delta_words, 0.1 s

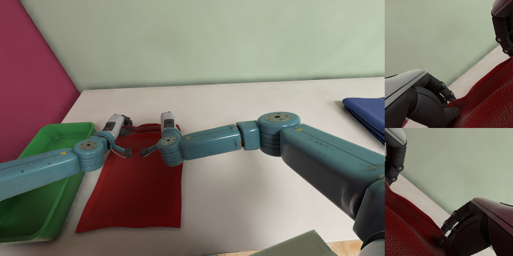R -103 467 429, -13 84 53, -6 -54 84, 4, tips 17 38 124, 24 57 125, 3 57 125. L -263 468 419, 5 84 55, 6 54 -84, 2, tips 18 -43 122, 24 -61 126, 4 -58 125. Base. Head -16 48. Camera 1294, 0 74 67, 100 0 0

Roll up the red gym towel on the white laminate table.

R up 2 near 2 tipnear 2 close 4t498504499i497497499m501499500 L up 2 near 2 tipnear 2 close 2t498499500i497507498m500501500 B500500500
